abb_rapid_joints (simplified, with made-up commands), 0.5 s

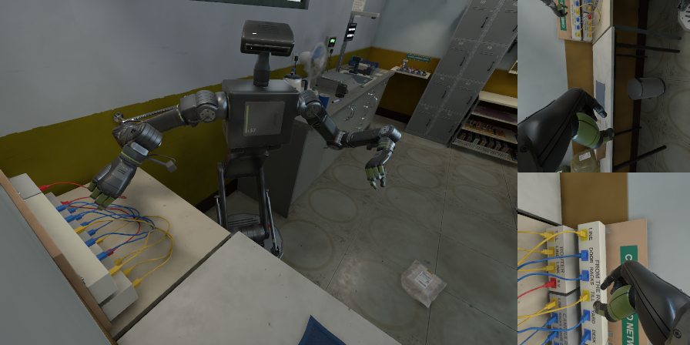R joints -16 67 31 129 28 -99 13, 347 -545 259, -15 -61 -78, 96 -26 2, 13, tips 15 27 124, 15 67 126, 7 43 74, -10 40 66, -21 39 59. L joints -13 45 43 115 93 -85 -98, 380 419 207, 68 7 -73, -9 100 1, 12, tips 16 -28 125, 15 -66 126, 6 -44 74, -10 -41 66, -21 -39 59. Torso joints 427. Base. Camera 928 -300 763, -76 28 -59, 28 96 9
T_ROB_R: MoveAbsJ [-15.8,67.1,31.5,128.8,28.1,-98.8,13.4], v10, fine, tool0;
T_ROB_R: g_MoveTo 12.9;
T_ROB_R: Set_thumb [15.1,27.0,124.3];
T_ROB_R: Set_index [15.3,66.7,125.6];
T_ROB_R: Set_middle [6.7,43.0,74.1];
T_ROB_R: Set_ring [-10.1,40.3,66.1];
T_ROB_R: Set_little [-21.3,39.2,59.4];
T_ROB_L: MoveAbsJ [-12.9,45.4,43.0,114.8,93.1,-85.4,-98.3], v10, fine, tool0;
T_ROB_L: g_MoveTo 12.4;
T_ROB_L: Set_thumb [15.6,-27.6,124.7];
T_ROB_L: Set_index [14.8,-66.3,125.8];
T_ROB_L: Set_middle [6.4,-43.6,74.0];
T_ROB_L: Set_ring [-9.6,-40.6,65.6];
T_ROB_L: Set_little [-21.0,-39.1,59.4];
Set_torso [426.6];
Set_base [0.0,0.0,0.0];

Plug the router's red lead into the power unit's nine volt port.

T_ROB_R: MoveAbsJ [-17.4,65.0,34.5,129.8,26.9,-100.4,12.1], v30, fine, tool0;
T_ROB_R: g_MoveTo 13.2;
T_ROB_R: Set_thumb [14.5,26.6,124.0];
T_ROB_R: Set_index [14.9,67.3,124.7];
T_ROB_R: Set_middle [6.6,43.1,74.3];
T_ROB_R: Set_ring [-10.2,40.4,66.1];
T_ROB_R: Set_little [-20.9,39.1,59.4];
T_ROB_L: g_MoveTo 12.3;
T_ROB_L: Set_thumb [16.0,-27.7,124.4];
T_ROB_L: Set_index [14.6,-66.0,125.7];
T_ROB_L: Set_middle [6.4,-43.7,73.9];
T_ROB_L: Set_ring [-9.7,-40.5,65.2];
T_ROB_L: Set_little [-21.6,-39.1,58.7];
Set_base [-5.9,-6.4,2.0];
